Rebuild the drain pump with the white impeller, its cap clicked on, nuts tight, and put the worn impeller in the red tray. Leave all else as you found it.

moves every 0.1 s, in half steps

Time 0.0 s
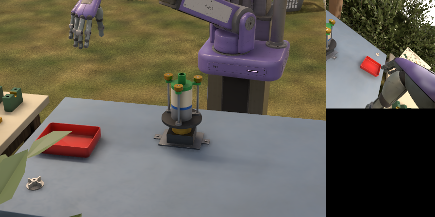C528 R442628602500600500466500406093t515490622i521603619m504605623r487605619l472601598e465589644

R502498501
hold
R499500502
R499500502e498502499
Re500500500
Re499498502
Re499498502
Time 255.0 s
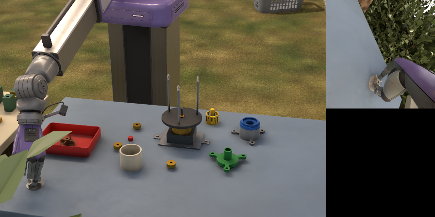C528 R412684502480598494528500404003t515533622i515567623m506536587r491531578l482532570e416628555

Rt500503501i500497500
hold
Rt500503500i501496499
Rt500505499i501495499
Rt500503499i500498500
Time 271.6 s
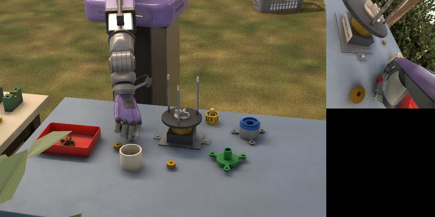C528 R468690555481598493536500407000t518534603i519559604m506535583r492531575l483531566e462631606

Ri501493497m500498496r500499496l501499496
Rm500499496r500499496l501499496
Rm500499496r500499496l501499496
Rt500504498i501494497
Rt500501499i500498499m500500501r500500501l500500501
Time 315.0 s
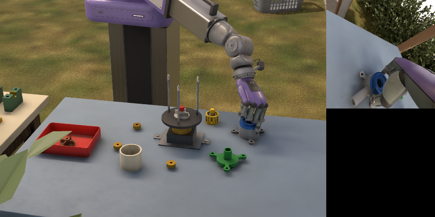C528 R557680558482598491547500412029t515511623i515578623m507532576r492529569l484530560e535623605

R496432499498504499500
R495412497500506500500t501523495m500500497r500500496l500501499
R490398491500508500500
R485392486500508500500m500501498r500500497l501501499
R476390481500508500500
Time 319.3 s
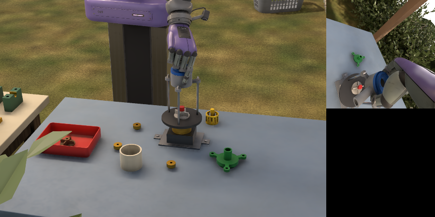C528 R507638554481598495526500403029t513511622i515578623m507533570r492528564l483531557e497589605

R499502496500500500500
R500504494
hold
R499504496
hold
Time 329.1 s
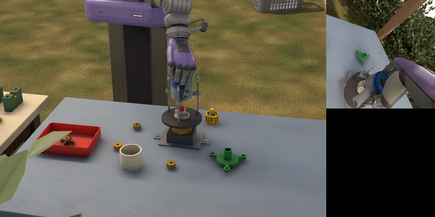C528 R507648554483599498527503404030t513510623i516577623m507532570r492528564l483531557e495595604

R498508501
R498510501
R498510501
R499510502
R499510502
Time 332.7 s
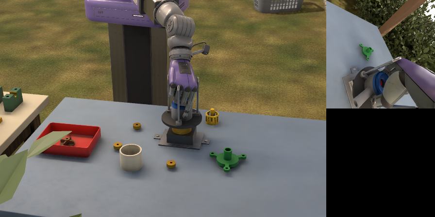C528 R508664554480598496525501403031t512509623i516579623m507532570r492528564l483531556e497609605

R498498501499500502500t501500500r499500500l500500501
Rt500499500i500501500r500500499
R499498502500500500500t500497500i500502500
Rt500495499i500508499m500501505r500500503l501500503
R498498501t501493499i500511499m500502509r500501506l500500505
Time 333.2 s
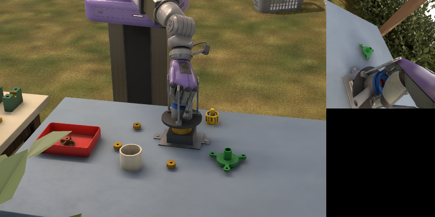C528 R508664554479598496525501403037t513506623i515583623m507532571r492528565l483531557e498609605

Rt502497499i500508499m500502509l500501510
Rt501500500m500503509r499503506
Rt501502500m500502508r499502505l500501504
Rm500502507r499502504l500501502
Rl500501502
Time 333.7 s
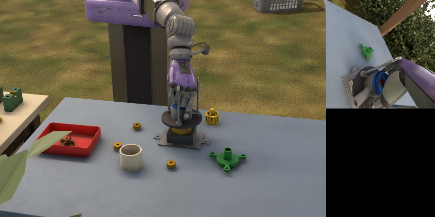C528 R507664554479598496525501403045t515503622i515591622m507536585r491531575l482531566e497609605

Rr500500502
Rm499500501l500501502
Rr500500501l500501502
Rr500500501
R499488502
R499468502m500501501
R498444501
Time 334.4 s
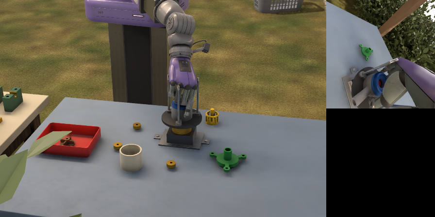C528 R508661554479598496525501403045t515504622i515591622m506536587r491531578l482533569e497607605

R498426501
R498412501
R498404501m500500499
R498412499
R500424500
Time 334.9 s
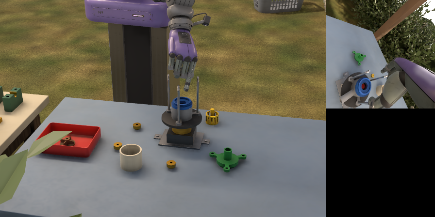C528 R507640554480598496525501403045t515504622i515591622m506537587r491531578l482533569e497590606

R499450502
R498476501
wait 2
R499498502
hold
Rt500499500i501502499m500501503
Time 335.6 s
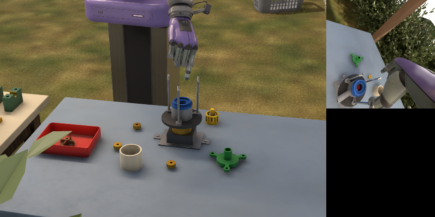C528 R508633554479598496525501403045t515504622i515591622m506537587r491531578l482533569e497584605

Rt500495501i503506499m499513520
Rt500490500i506510498m499534533
Rt500488500i506510498m500554531
Ri505507498m501549517
Rm501535504
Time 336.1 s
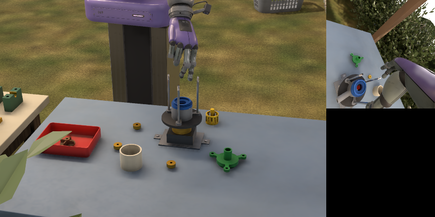C528 R508633554479598496525501403088t515492622i522602620m505586623r491531578l482533569e497584605

Rm501519500
hold
R499496504t500501500i501499501m500497500l501500502
R510488515501508498500t500505500i500495502m500490500
R523478529501518496500t500508500i500492502m500489500
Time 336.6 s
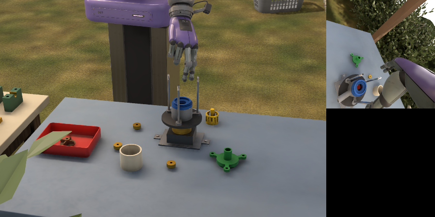C528 R508633555480598496523501403093t515492622i524602620m506599623r491532578l482533570e498584606

R541472548500528492500t500511500i500491503m500490500
R552472562501536490500t500511500i500490502m500490500
R562484571501540490500t500511500m500489500
R563504573501540490500t500511500i500492501m500489500
R556536567499540489500t500509500i500491501m500489500
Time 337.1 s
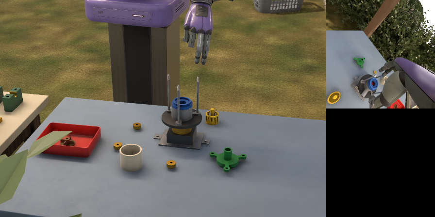C528 R522629570488599501492500400063t515508622i524589623m506582623r491532579l482533570e513580619

R545560556499540489500t500507500i500490501m500489500
R533580540499542489500t500506500i500489500m500489500
R522592527497542489500t500506500m500494500
R512602516496542491500t500507500i500495500m500496500
R506600510496540491500t500507500i500495500
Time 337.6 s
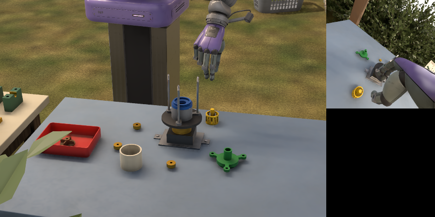C528 R531650580497600501457500410039t515518622i524575623m506569623r491532579l482533570e524597625

R500596506498528493500t500507500i500493500
R497584503t500500499m500498499
R498566501500504500500t501508497i500492499m500495498r500499497l500499498
R498546499t500503500i500499500m501500500r500500499l500500501
R500524500t500506499i500497499m500499499r500500499l501500500
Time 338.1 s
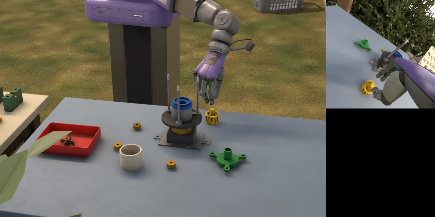C528 R531670580500600500445500416024t516527621i524566623m506565622r491531578l482532569e527614624

Rt501512497i499495499m500496499r500499496l501500498
Rt500499500i500502500m500502500r500499500l500500501
Rm500503501r500500501
Rt499493502
hold
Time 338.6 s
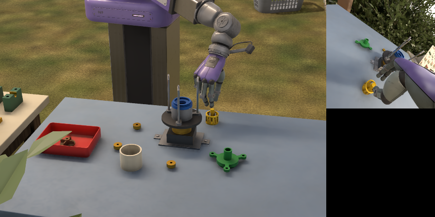C528 R531671580500600500446500416026t515527621i524568623m506568623r491531579l482532570e527615624

hold
R498512501r500500499
R498524501
R498528501
R498524499
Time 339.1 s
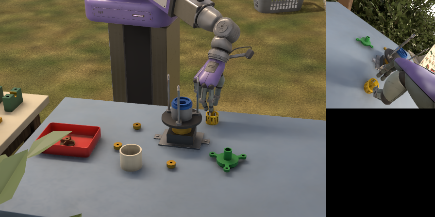C528 R531675581500600500446500416027t515527622i524568623m506568623r491531578l482532570e527618624

R498518499
R498514499
hold
hold
Rt500501500i500499500m500499500
Rt500504500i500496500m500496500
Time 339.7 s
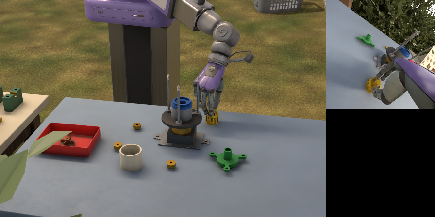C528 R531678580500600500446500416026t515527622i524568623m506567623r491531578l482532570e527621624

hold
Rt500504500i500496500m500496500
Rt500504500i500496499m500496500
Ri500496499m500496500
Rt500503500i500496499m500496500
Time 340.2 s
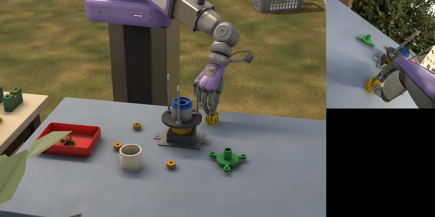C528 R531678580500600500446500416014t515533622i524561622m506561623r491531578l482532570e527621624

Rt500504500i500499500m500496500
Rm500496500
Rt500504500m500495500
Rt500504500m500495500
Rt500499500i500499500m500495500
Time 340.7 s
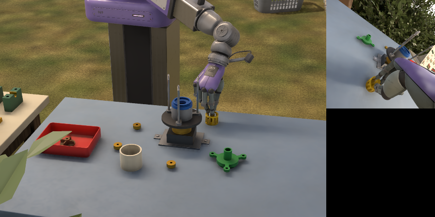C528 R531678580500600500446500416006t516537622i524561622m506555623r491531578l482532570e527621624

Rm500496500
hold
Ri500499500
hold
Ri500499500
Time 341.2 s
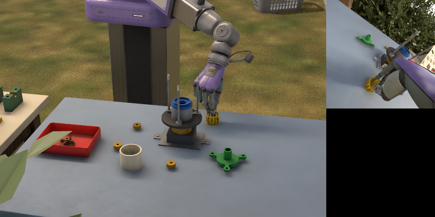C528 R531678580500600500446500416006t515534622i524560622m506552623r491531578l482532570e527621624

Ri500496499
Ri500495499
Rt500502500i499500500m500499500
Rt500508498i499499500m500497499r500500498l501500499
Rt501513496i499497499m499494497r500499496l501499497
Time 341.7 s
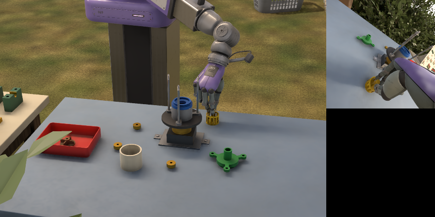C528 R531678580500600500446500416004t515536622i523559622m506550623r491531578l482532570e527621624

Ri499495499l502499496
Rt501507497m500497498r500499496l502499496
Rt502506498i499492498r500499496l502500496
Rm500498500r500499496l501500496
Rt502508497r500499496l501499496
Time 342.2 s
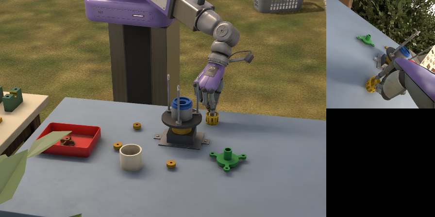C528 R531678580500600500446500416000t515537622i524558622m506546621r492530572l483531563e527621624

Rm500499500r500499496l501499496
R499490502t502510497i498493498m500498499r500499496l501500497
R499472502r500499496
R498446499501502498500t502511497r500499496l500501498
R496422499501506498500t502511496i499492498m500497499r500500496
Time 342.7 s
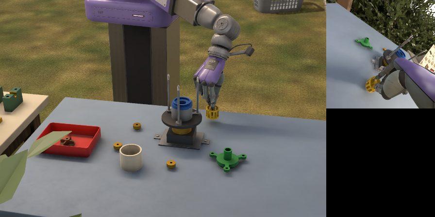C528 R531671580501600500445501417000t515538622i524559622m506546621r492528567l484531558e527616624

R493406496500508500500r500500496l500501498
R489394493499508502500t502512495i498490497m499496498
R487390488500510500500t502513495r500500497
R482388483500510500500m499496498
R476392475500508500500t503513495i498490497
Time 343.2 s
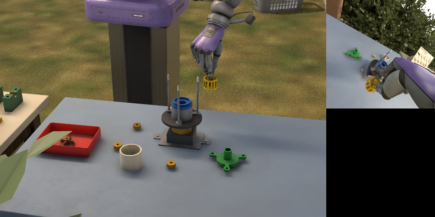C528 R528644577500600500438501421000t515538622i524559622m505545621r492528565l483531556e526595621

R469394469500508500500
R459402460500510500500
R449414451500510500500
R440434440499508502500
R431458434498508501500
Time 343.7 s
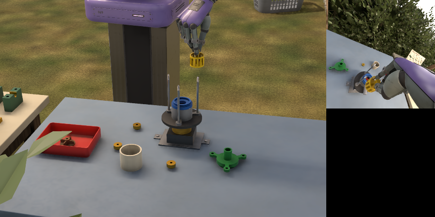C528 R516623565500600501433501426000t515538622i524559622m505545621r492528564l483531556e519576610

R436488437498508501500
R449518451498508499500
R469546471
R485566488
R494574498
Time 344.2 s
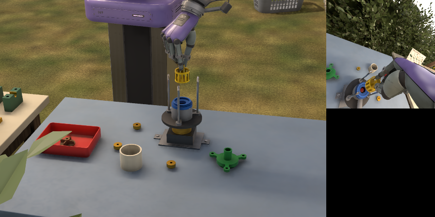C528 R507632556501600500429500429000t515538622i524559622m505545621r492528564l483531556e512581600

R498570501
R499560502
R499544502
R499526502
hold
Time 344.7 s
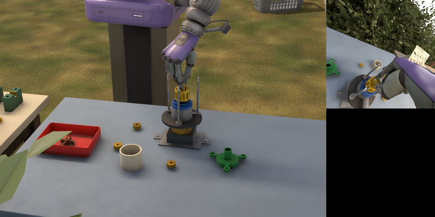C528 R507644556500600500429500429000t515538622i524559622m505545621r492528564l483531556e512593601

hold
R498498501
hold
hold
Rt504513495i498489497
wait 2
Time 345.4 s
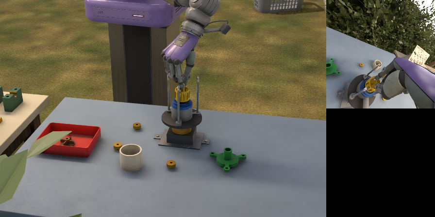C528 R507644556500600500429500429000t515538622i525558622m505545621r492528564l483531556e512593601

hold
R499502504501500504500
R499506504500500506500
R499508504
R498506501499500502500
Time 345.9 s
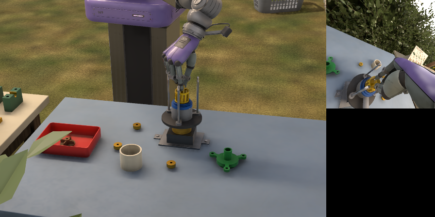C528 R507646556498600500429498429000t515538622i525558622m505545621r492528564l483531556e513595601

R498504501
R498504501
R498504501
R499504502t505514495i497490497
R499502502
